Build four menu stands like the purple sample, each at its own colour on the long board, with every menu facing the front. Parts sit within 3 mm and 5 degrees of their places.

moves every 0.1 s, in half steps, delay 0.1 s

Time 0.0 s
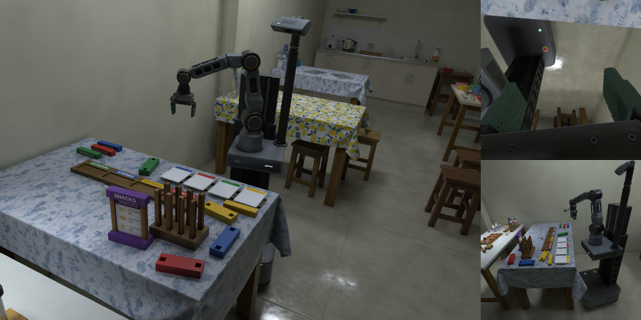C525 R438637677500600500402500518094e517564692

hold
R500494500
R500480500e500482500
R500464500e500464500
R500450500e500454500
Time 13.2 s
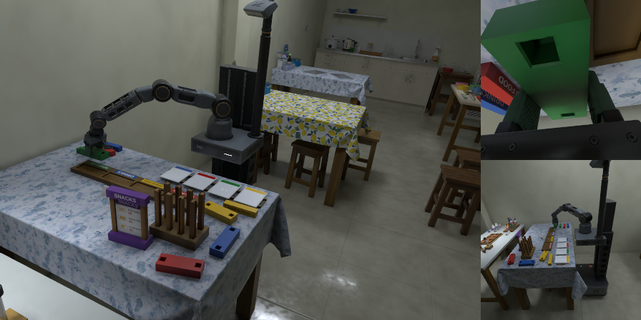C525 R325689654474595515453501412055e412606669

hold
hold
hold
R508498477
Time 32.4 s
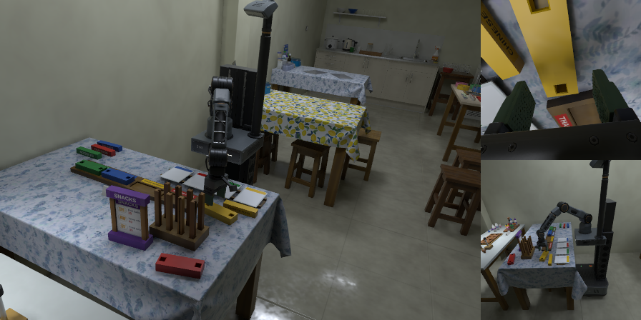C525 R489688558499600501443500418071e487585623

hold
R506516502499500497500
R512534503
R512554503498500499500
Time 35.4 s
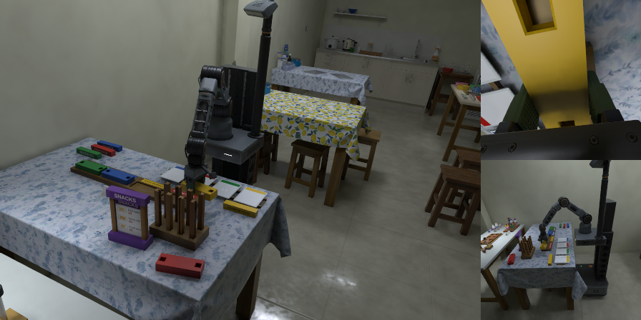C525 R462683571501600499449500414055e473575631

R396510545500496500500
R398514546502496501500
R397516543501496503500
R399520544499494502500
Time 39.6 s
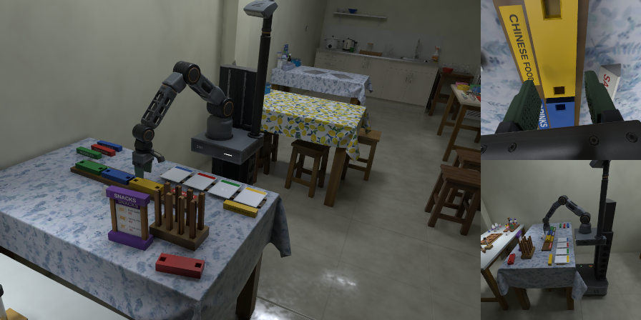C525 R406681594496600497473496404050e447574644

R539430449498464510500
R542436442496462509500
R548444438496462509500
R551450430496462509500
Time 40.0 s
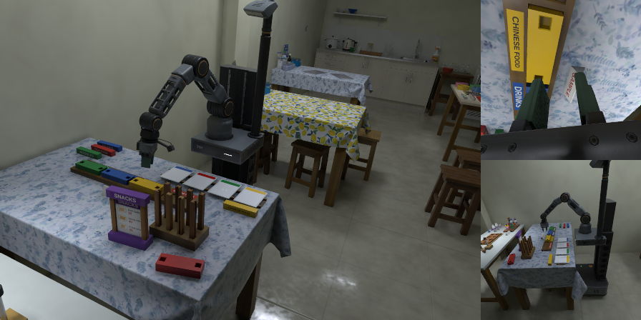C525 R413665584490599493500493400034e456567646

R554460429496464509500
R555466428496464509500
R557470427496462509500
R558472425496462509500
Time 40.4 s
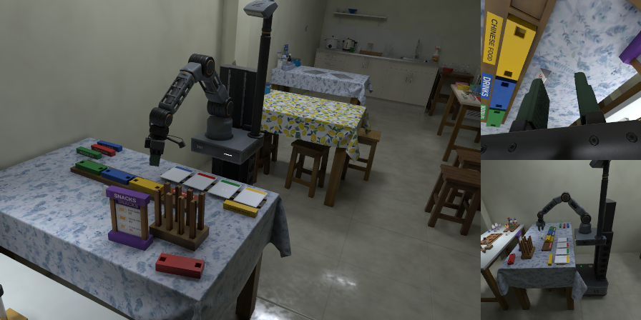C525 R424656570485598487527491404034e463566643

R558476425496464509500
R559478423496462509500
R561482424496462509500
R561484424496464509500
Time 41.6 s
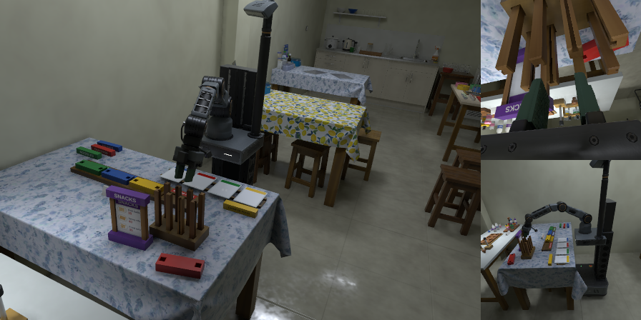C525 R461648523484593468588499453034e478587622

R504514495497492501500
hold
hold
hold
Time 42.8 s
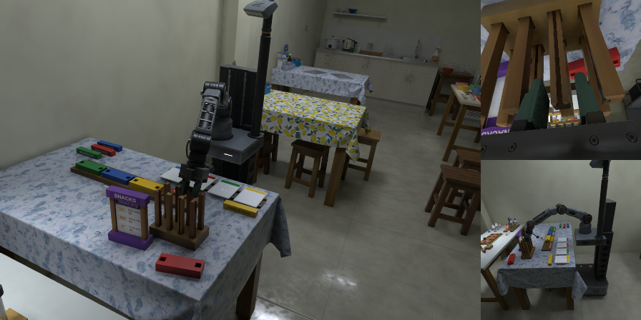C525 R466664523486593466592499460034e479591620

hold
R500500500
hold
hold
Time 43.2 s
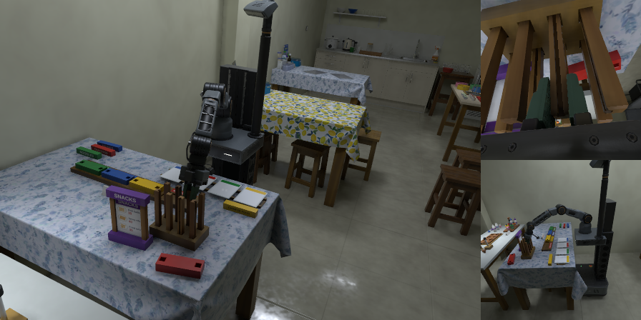C525 R466666523486593466592499460018e479591620

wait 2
R500486500
R500466500
R500440500
R499424502
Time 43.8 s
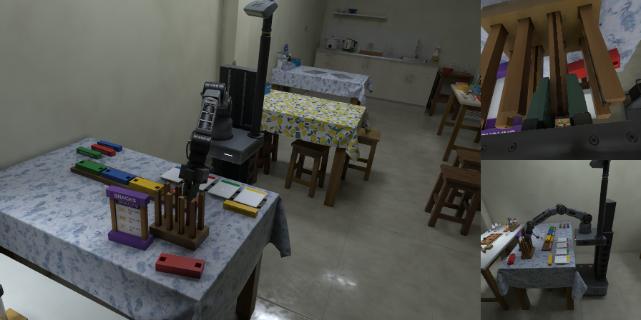C525 R466663523486593465592499460017e479590620

R504424506500506500500
R510434513500512500500
R522454529500516500500
R528470542500518500500
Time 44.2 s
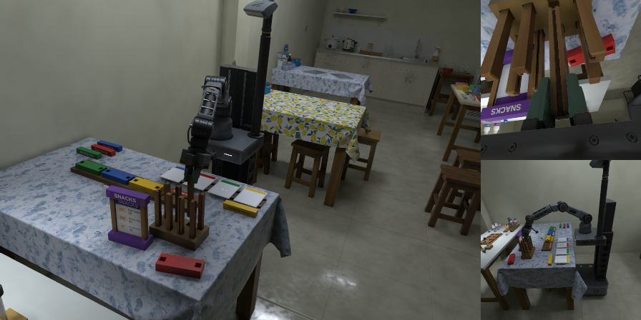C525 R467648524484593466590499456017e480584624

R515484552500518500500
R492492555500518500500
R458500563502522501500
R432500573502528501500
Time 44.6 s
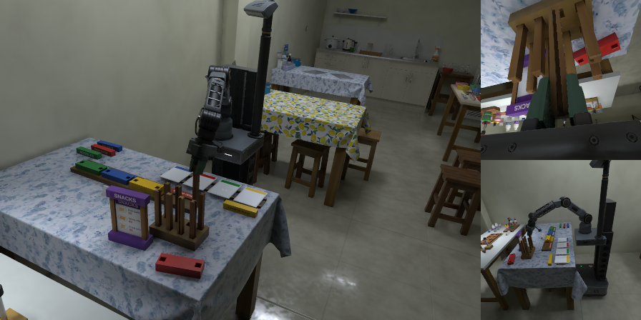C525 R470644534480593468584499445017e482573631

R414500574500532500500
R409502572500532500500
R406502569500532500500
R406502569502532501500
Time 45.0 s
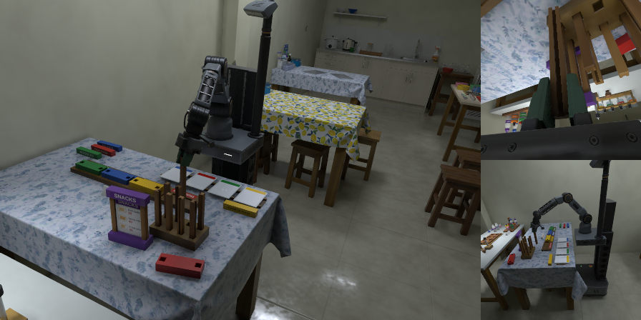C525 R454644549474593473570499429017e477565640

R405502566502534501500
R405502564502532501500
R402502563500532500500
R401502564500532500500
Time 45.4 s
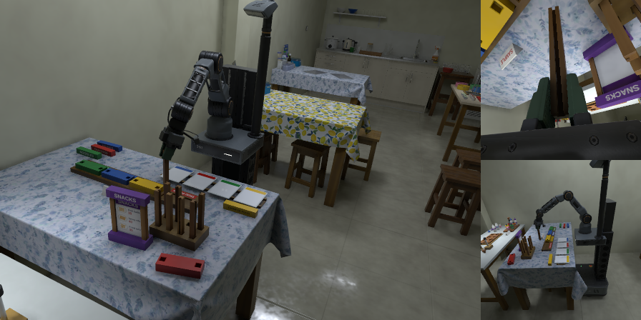C525 R434645563468593480551500414017e471562646

R404504562500532500500
R404504562502532501500
R403502561502532501500
R403502561502532501500
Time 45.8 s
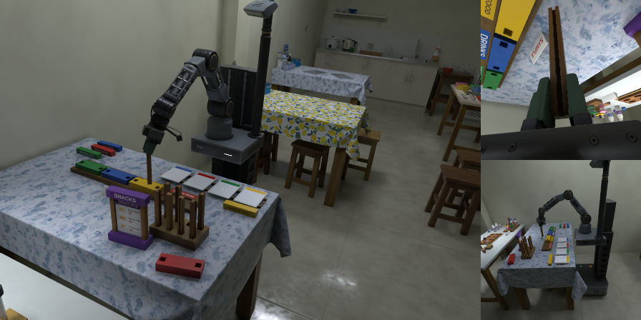C525 R413645576465593488530499405017e464561649

R403504561500532500500
R404504562500532500500
R404504563499532502500
R404504562501532503500
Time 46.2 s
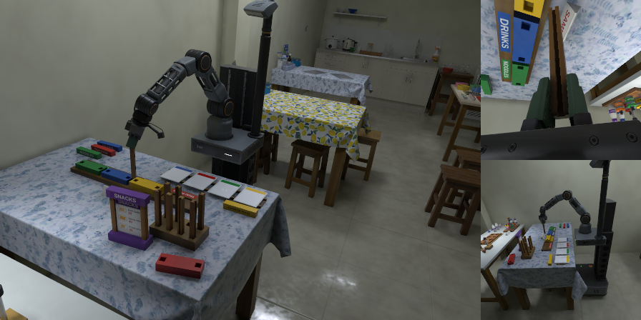C525 R393646589464593497507500400017e456563652

R404506562502532501500
R404508562500532500500
R404508562500532500500
R407510560500532500500
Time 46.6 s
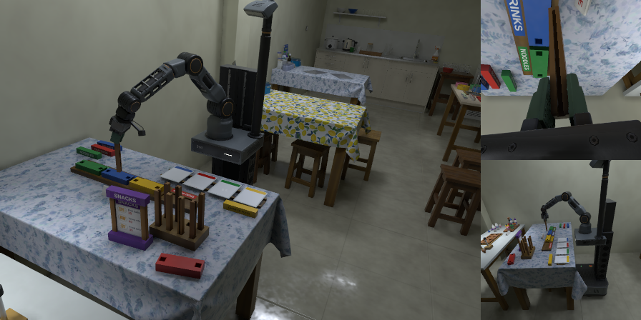C525 R372648602464593506483500401017e446568653

R410514558502530501500
R420516551501528503500
R442516539501520503500
R466516523499512502500
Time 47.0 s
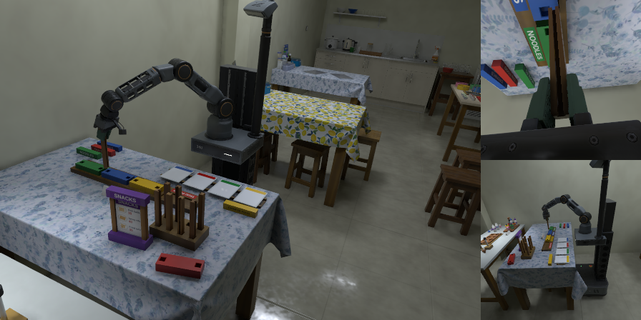C525 R354650614466593514462500407017e435576654

R486510507500506500500
hold
R500500500
hold
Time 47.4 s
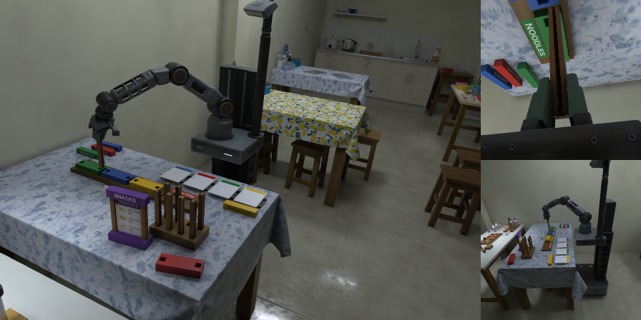C525 R349652617467593516457500410017e432580654

hold
hold
R512502503
R523504508499498502500
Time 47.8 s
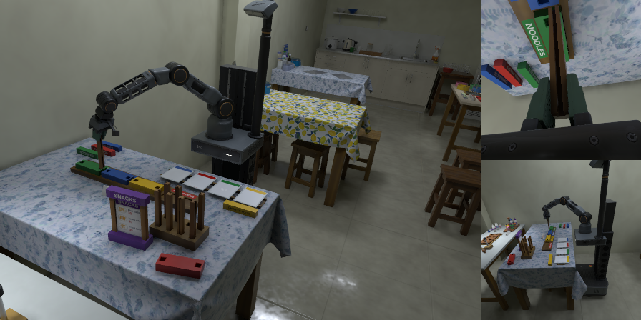C525 R349652617467593516457500410017e432580654

R528506510
R526508511498498499500
R517514507
R507516503
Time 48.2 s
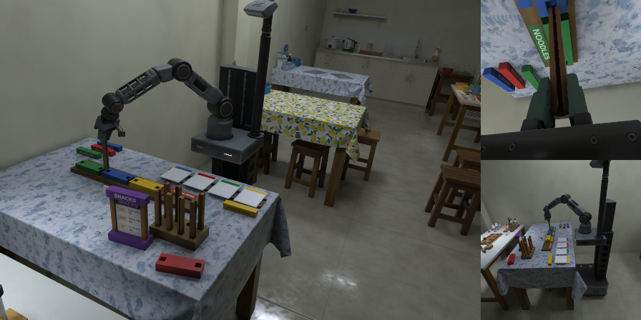C525 R355654619466593515458499409017e435575656

R502518501
R500520500
R500524500
R500526500
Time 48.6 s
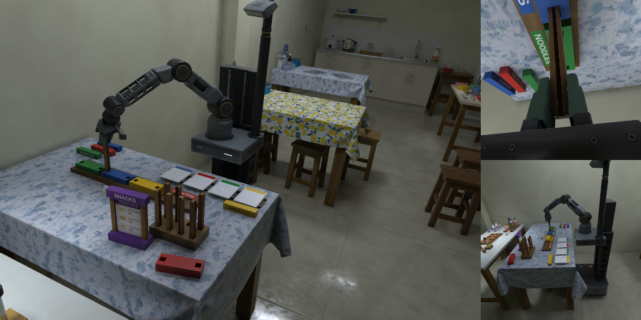C525 R355658619466593515458499409018e435576656

R500526500
R500522500
R500514500
hold
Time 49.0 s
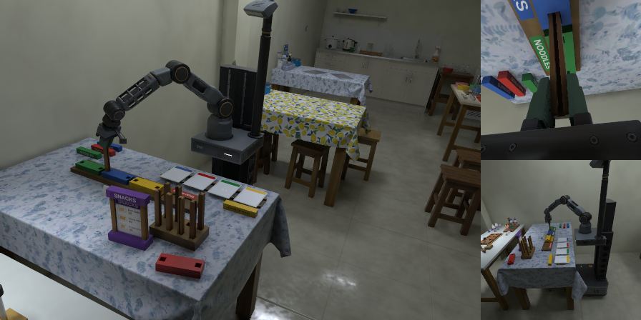C525 R355662619466593515458499409018e433578655

hold
R500506500500500500511
R500504500
hold
hold
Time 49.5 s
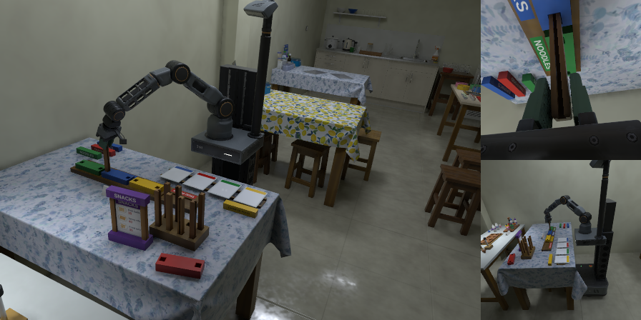C525 R355663619466593515458499409028e433578655

hold
hold
hold
R500484500
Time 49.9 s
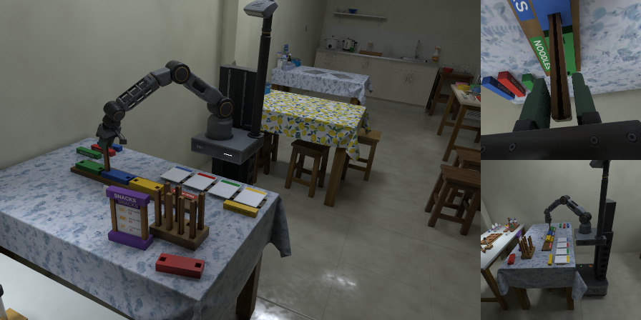C525 R355663619466593515458499409029e433578655

R500466500
R500446500
R501438498500500500506
R505444493500496500500
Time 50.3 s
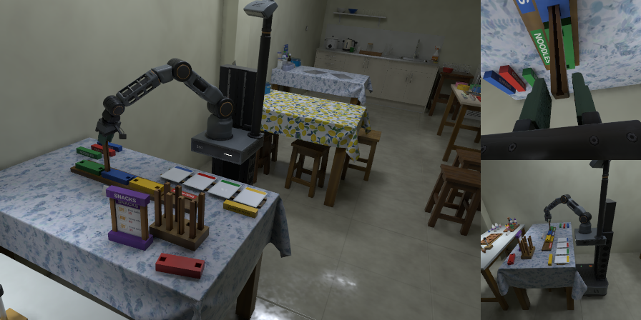C525 R355655619466593515458499409029e435575656

R513460484500492500500
R532476459500482500500
R550484434500472500500
R563490418500464500500
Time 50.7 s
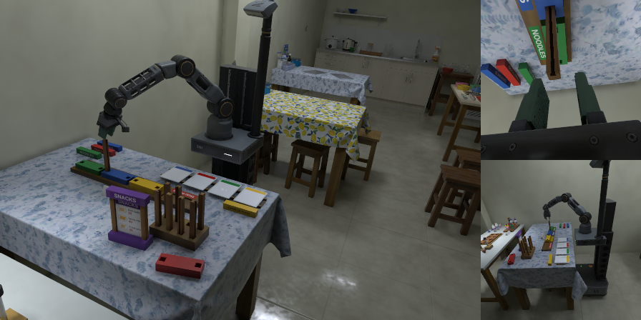C525 R360647613464593511467499406035e439571656

R566494415500462500500
R568496412500460500500
R570498412500460500500
R571498410500460500500
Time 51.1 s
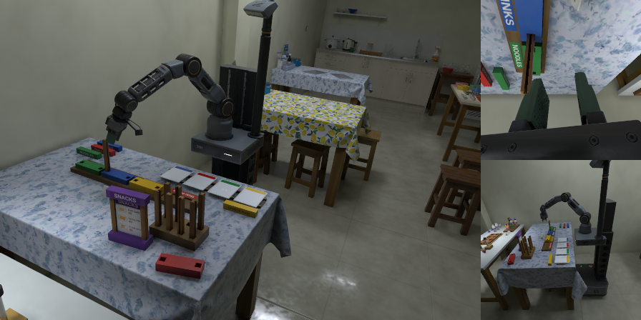C525 R374646596462593502494499400035e446569652

R570500412500462500500
R570502412501462498500
R571500410500460500500
R570500412500460500500
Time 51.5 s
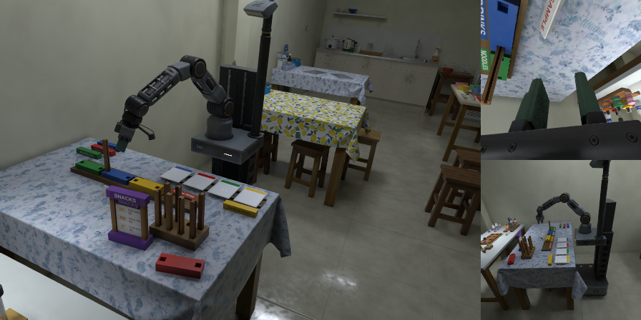C525 R388646577463593492522500402035e452569646

R571502410498460499500
R571502410498462499500
R570502412500462500500
R572502413500460500500
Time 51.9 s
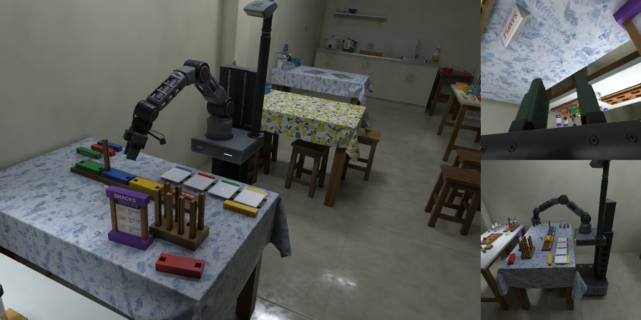C525 R403646559467593481549500413035e456572639

R572504413500460500500
R572504413500460500500
R572506413500462500500
R570508412498462499500
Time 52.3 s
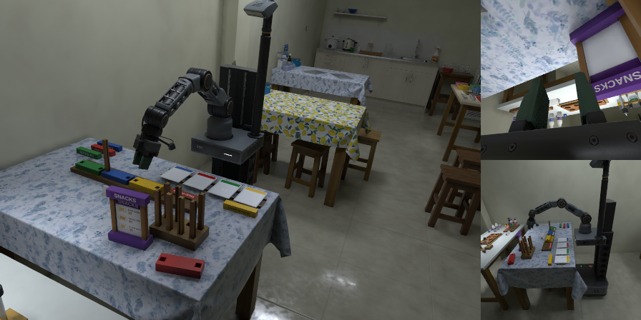C525 R418647540473593473571501430035e461579631

R570510412498462499500
R564512421500464500500
R558516429500468500500
R542518453499476497500
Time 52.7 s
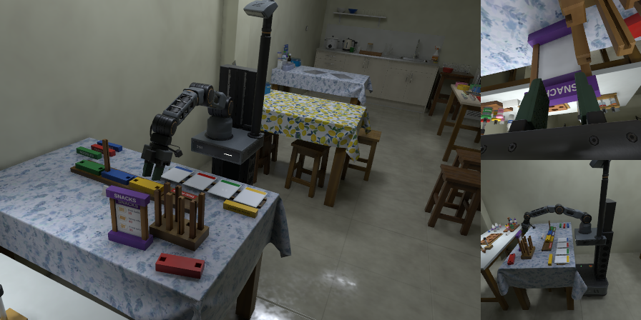C525 R433649523481593468587501452035e464593621

R522514473498486499500
R509506489498494499500
R502502496500498500500
hold
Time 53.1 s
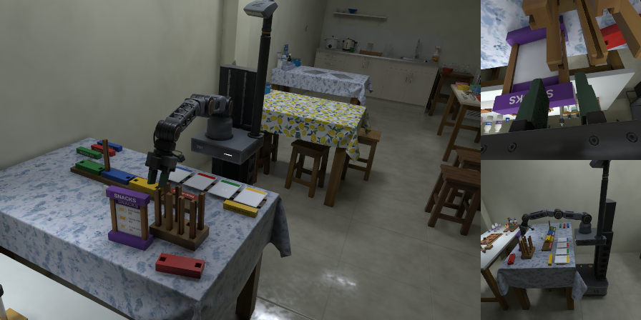C525 R438652518485593466592500460035e466605617

hold
hold
hold
R502514505
R502530510498498499500
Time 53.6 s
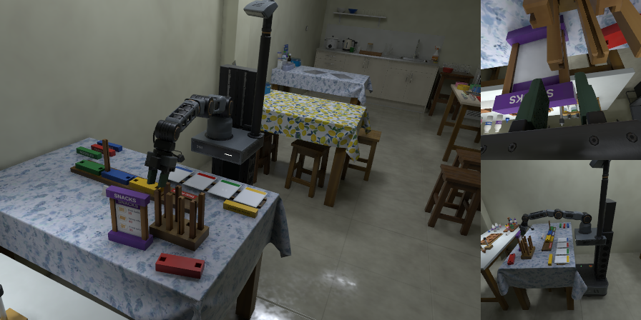C525 R437651518485593466592500460035e465605617

R502546510
R500554504
R500550500
R500538500500500500466
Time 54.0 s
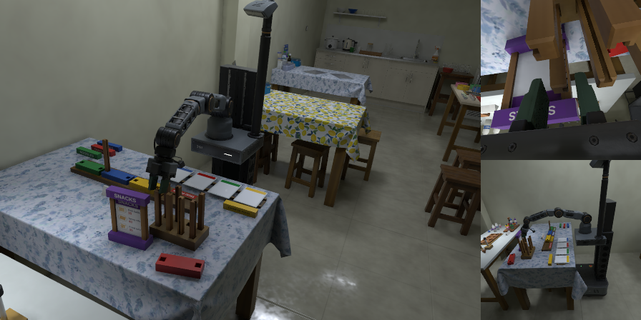C525 R437660519486592465592499461035e466602618

R500522500
R500512500
hold
R500500500
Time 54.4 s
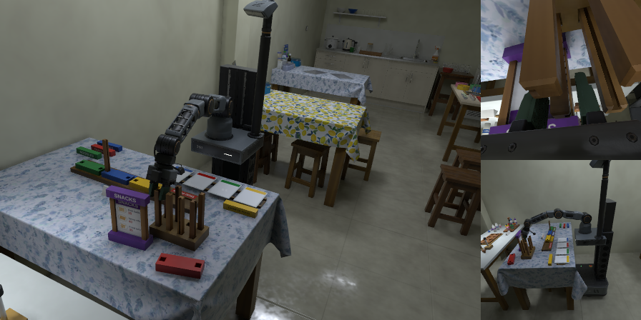C525 R437666519486593465592499461034e465604617

hold
hold
hold
hold
R500484500
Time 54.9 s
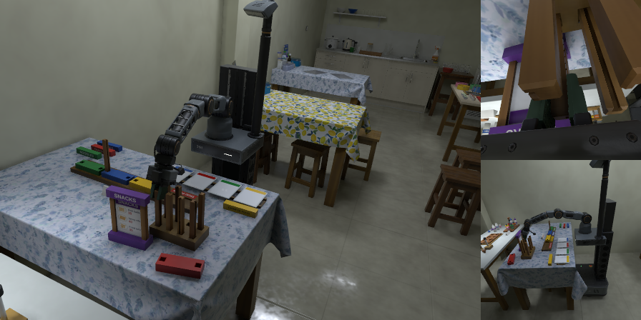C525 R437666519486592465592499461017e465604617

R500464500
R500440500
R499430502
R497434501500506500500
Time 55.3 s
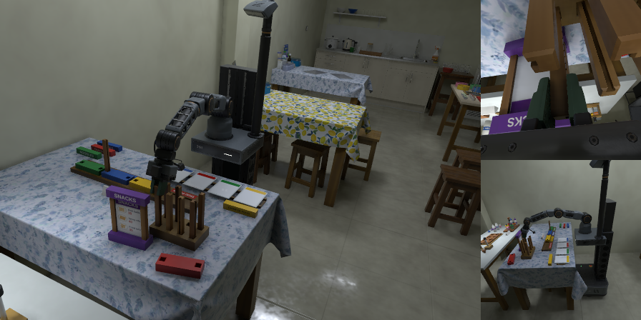C525 R437659519486592465592499461017e466602618

R493450506500514500500
R482466512500526500500
R469470522500536500500
R462480529502540501500
